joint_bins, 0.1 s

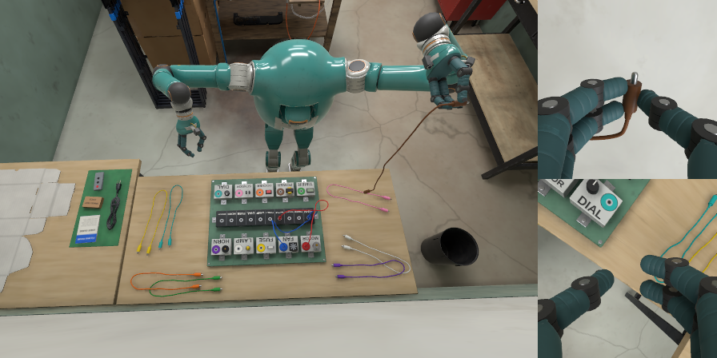R joints -18 81 70 133 96 -95 81, 332 -430 1055, 45 1 -89, 59 -75 29, 21, tips 0 -20 146, 12 19 147, -12 18 146. L joints 115 89 -22 117 62 -88 -130, 462 293 1476, 100 0 0, 0 1 100, 8, tips 0 16 147, 12 -8 146, -12 -10 147. Torso joints 433. Base. Camera 832 -149 1951, -38 1 -93, 4 100 -1

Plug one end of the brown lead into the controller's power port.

128 128 129 128 128 128 128 43 128 128 128 128 128 128 128 128 128 128 129 128 128 128 128 128 0 128 128 128 128 128 128 128 128 128 128 129 129 128
